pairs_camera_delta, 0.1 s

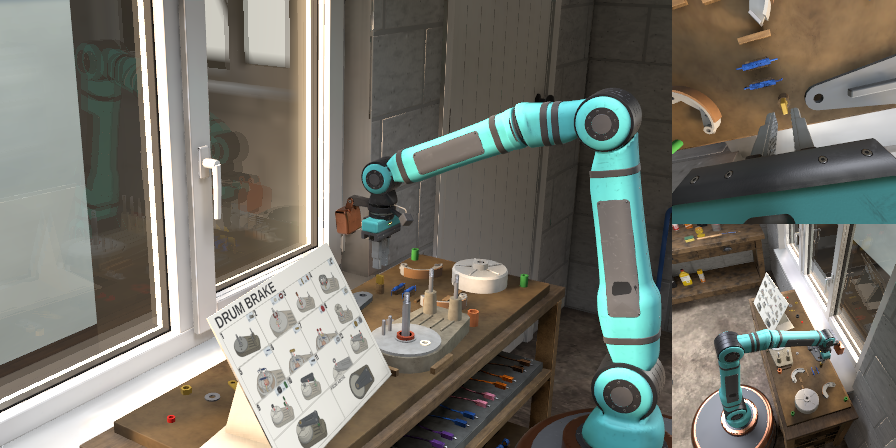R 111 96 2146, -1 95 30, -57 24 -78, 20. Base. Camera 1564, 1 -95 -31

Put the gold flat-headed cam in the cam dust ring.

position x=+0 y=+3 z=+1 rotation rx=+0.1 ry=+0.2 rz=+0.1
